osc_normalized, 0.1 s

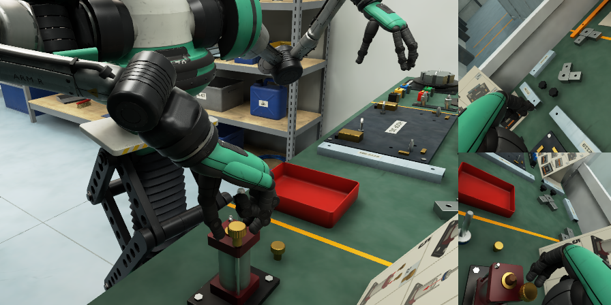R 461 -162 148, -1 0 -100, 28 96 0, 31, tips 15 24 125, 24 69 125, 7 70 126, -10 40 65, -22 39 58. L 315 446 258, 1 0 -100, -100 0 -1, 96, tips 15 12 123, 21 -106 124, 4 -106 125, -12 -107 122, -28 -104 102. Base. Camera 777 -443 435, -69 60 -40, 66 75 -2

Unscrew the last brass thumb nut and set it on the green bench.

[0.000, 0.000, 0.000, -0.006, -0.002, -0.238, 0.36, 0.000, 0.000, 0.000, 0.000, 0.000, 0.000, 0.000, 0.000, 0.000, 0.000, 0.000, 0.000, 0.000, 0.000, 0.000, 0.000, 0.000, 0.000, 0.000, 0.000, 0.000, -1.00, 0.000, 0.000, 0.000, 0.000, 0.000, 0.000, 0.000, 0.000, 0.000, 0.000, 0.000, 0.000, 0.000, 0.000, 0.000, 0.000, 0.000, 0.000]
